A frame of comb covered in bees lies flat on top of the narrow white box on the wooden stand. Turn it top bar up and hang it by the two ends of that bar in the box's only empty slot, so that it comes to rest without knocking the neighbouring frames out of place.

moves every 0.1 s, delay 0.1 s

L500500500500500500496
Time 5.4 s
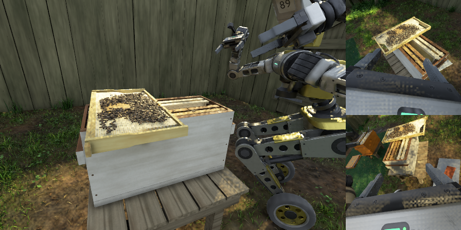C522 R567498487442549435433516573110e612533557 L550496369413548515532530590110e635524331

L498501499498501500500
L495503498496504499490
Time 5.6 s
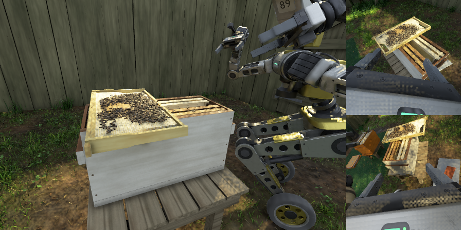C522 R567498487442549435433516573110e612533557 L550496369413548515532531590110e635524331

L492505497494507499500
L489507495491509499485
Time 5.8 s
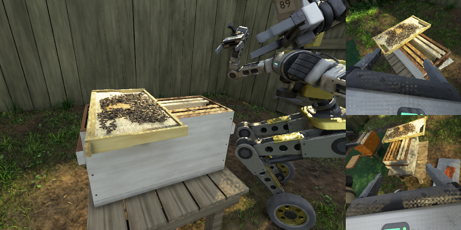C522 R567498487442549435433516573110e612533557 L548497369415549517536533587110e635523331

L487509494489510498500
L486509494488511497491
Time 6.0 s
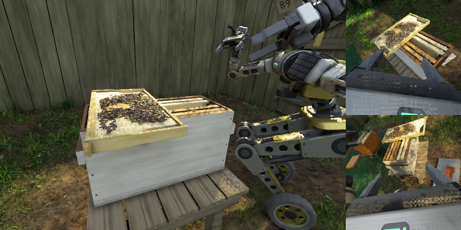C522 R567498487442549435433516573110e612533557 L546499367416551519543539581095e634523331

L486509494487512498500
L486510494487512498495
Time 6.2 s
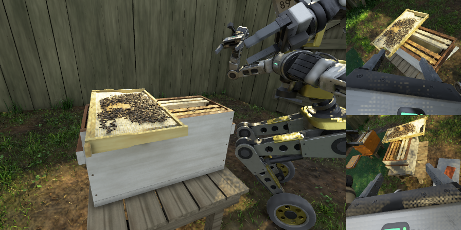C522 R567498487442549435433516573110e612533557 L542501366419555521551546573089e632522330

L486510493487512498500
L486510493487512498494
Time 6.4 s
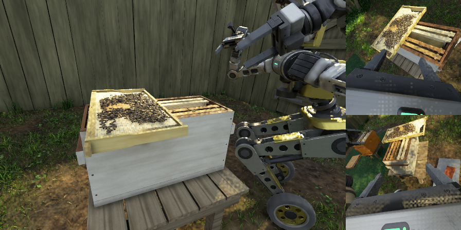C522 R567498487442549435433516573110e612533557 L539503365422559523558552563084e629521329

L485510493487512498500
L485509493487512497495
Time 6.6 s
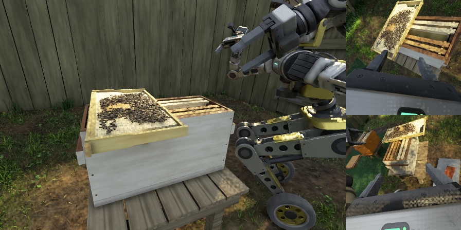C522 R567498487442549435433516573110e612533557 L536506363426562524564556552078e627520329

L486509493488512497500
L486510493488512498494
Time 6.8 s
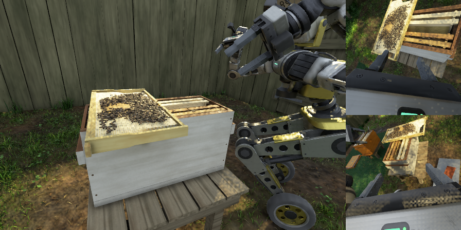C522 R567498487442549435433516573110e612533557 L533508361430567525570559540073e624518328

L486510493487512498500e484496499
L486510492487512498495e481496500
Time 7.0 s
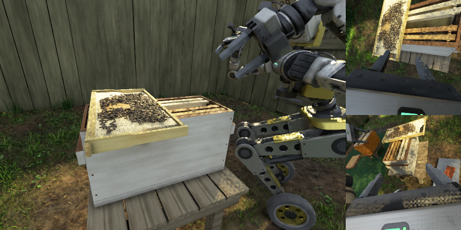C522 R567498487442549435433516573110e612533557 L530510360433570525574561528067e621517328

L485509492487512498500
L485509492487512498494
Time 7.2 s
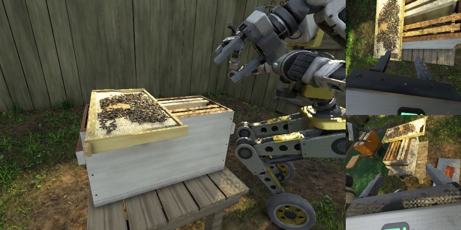C522 R567498487442549435433516573110e612533557 L526512358437574524577562514062e617516328

L486510492487512498500
L486509492487512498495
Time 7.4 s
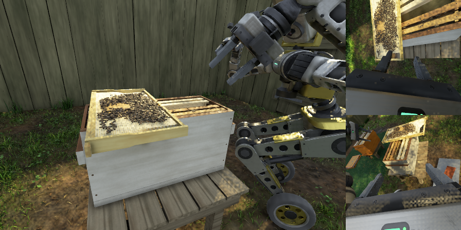C522 R567498487442549435433516573110e612533557 L523514356440577522579561501056e613514328

L486509492487512498500
L485509492488512498495
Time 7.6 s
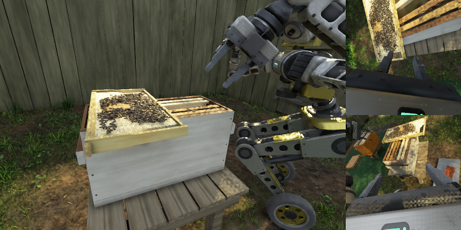C522 R567498487442549435433516573110e612533557 L520516354444580520580559487051e610513328

L485510492488512498500
L485510492487512498495
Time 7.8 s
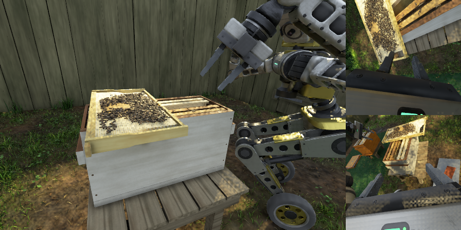C522 R567498487442549435433516573110e612533557 L517518353447583518579556475046e606512328

L486509491487512498500
L486508491487512498494
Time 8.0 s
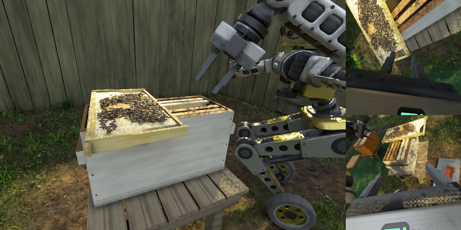C522 R567498487442549435433516573110e612533557 L514520351450585514577551462041e602511329

L485509491487512498500
L485509491487512498500
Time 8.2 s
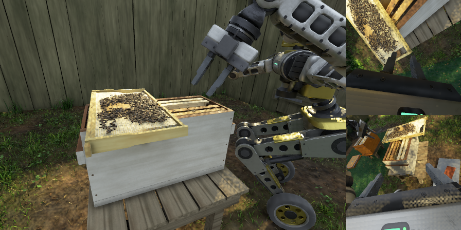C522 R567498487442549435433516573110e612533557 L510522349453588510574546450035e599510330

L485510491487512497500
L485510491487512498496
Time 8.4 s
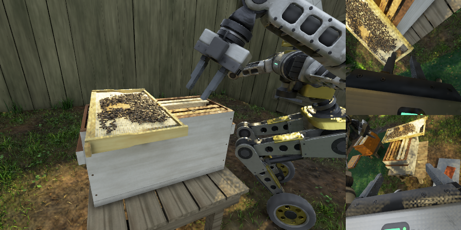C522 R567498487442549435433516573110e612533557 L508524347455589507570541442035e595509331

L485512491487512498500
L485513491487512498500
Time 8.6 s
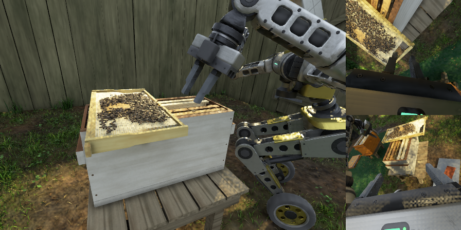C522 R567498487442549435433516573110e612533557 L504527345457590501564531429031e592509332

L485513492487512498500
L485513491488512498500
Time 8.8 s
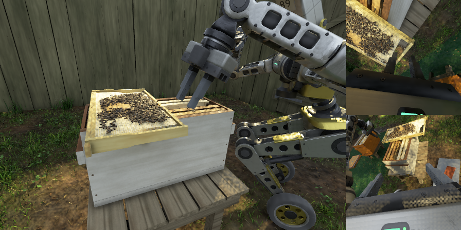C522 R567498487442549435433516573110e612533557 L501530343459591496557522421031e589509333

L485513492488511498500
L486513492488510498500
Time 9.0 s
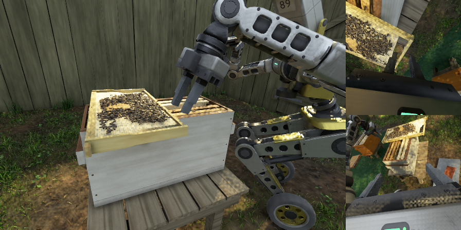C522 R567498487442549435433516573110e612533557 L498532341460591493551516416031e586509334

L488511493490509499500
L491508495493507499500
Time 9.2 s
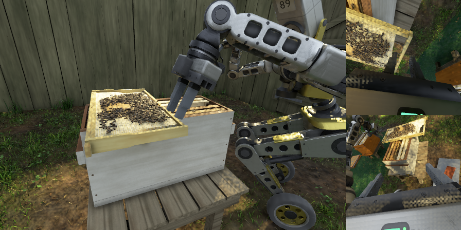C522 R567498487442549435433516573110e612533557 L494536339461591486543505410031e584509335

L495505497496504499500
L498502499498502500500
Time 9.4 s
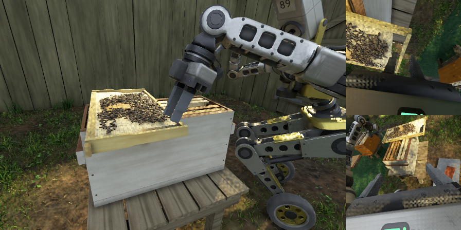C522 R567498487442549435433516573110e612533557 L493537338461591484539501408031e582509336

hold
hold
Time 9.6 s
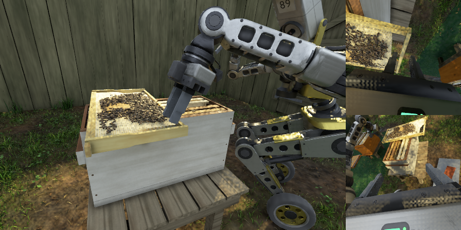C522 R567498487442549435433516573110e612533557 L492537338461590484538500407031e582509336

L498505499
L496510498
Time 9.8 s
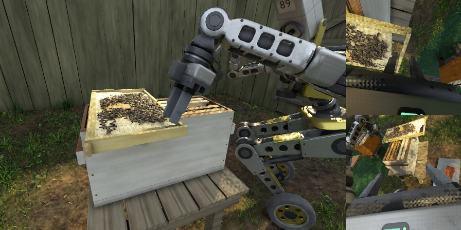C522 R567498487442549435433516573110e612533557 L492538338461590484538500407031e582509336

L493515498
L492518497
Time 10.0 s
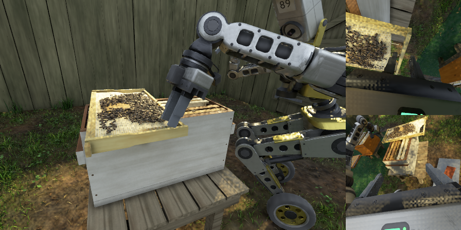C522 R567498487442549435433516573110e612533557 L491540337461590484538500408031e582509336

L492519497
L493517497
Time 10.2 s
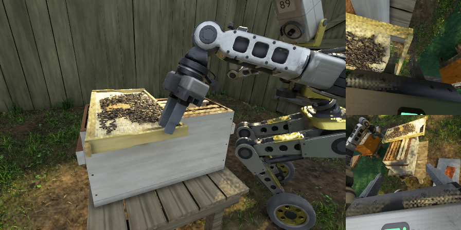C522 R567498487442549435433516573110e612533557 L489545336461591484538500408031e581510337

L494513498
L496509498
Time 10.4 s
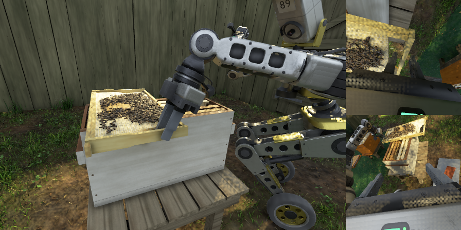C522 R567498487442549435433516573110e612533557 L488548336461591484538500408031e580510337

L498504499
L500501500
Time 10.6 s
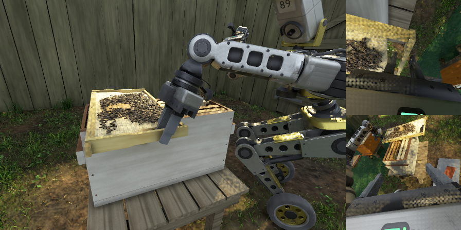C522 R567498487442549435433516573110e612533557 L487550335461591484538500408031e580510337

hold
L500500500500500500468
hold
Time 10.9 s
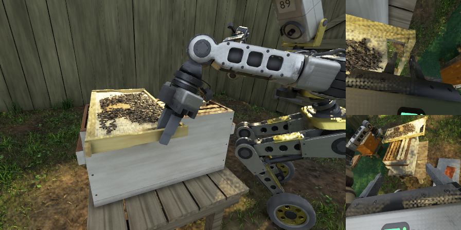C522 R567498487442549435433516573110e612533557 L487550336461590484538500408031e580510337

hold
hold
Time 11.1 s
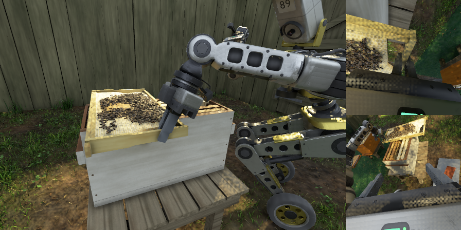C522 R567498487442549435433516573110e612533557 L487550336461590484538500407009e580510337

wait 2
L503502501502497501500
L505504501504494501500
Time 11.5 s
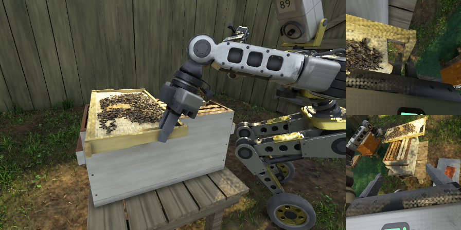C522 R567498487442549435433516573110e612533557 L487550336461590484538500407009e580510337

L508506502506490502500
L511508502508486502500
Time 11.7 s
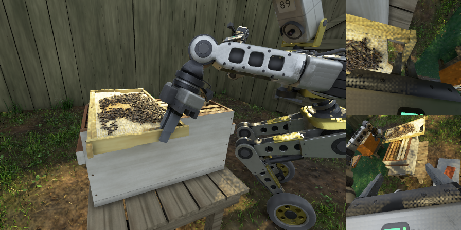C522 R567498487442549435433516573110e612533557 L488550336461590484541501409009e581510337

L513507502508483501500
L514506503506482501500
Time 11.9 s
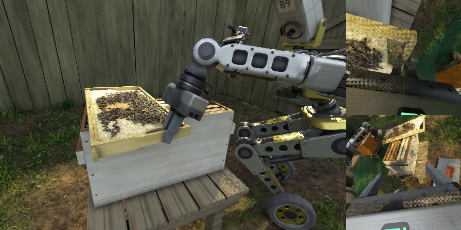C522 R567498487442549435433516573110e612533557 L490551337461591485549506413010e583510336

L516504504504481500500
L516502506503480500500
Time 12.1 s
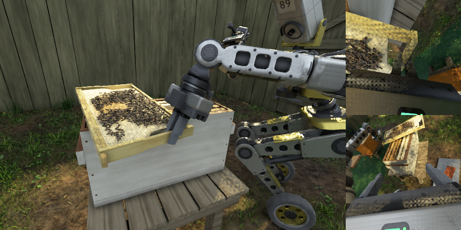C522 R567498487442549435433516573110e612533557 L493552337463591483559509420010e585510335

L515500508501480499500
L514499510500481498500
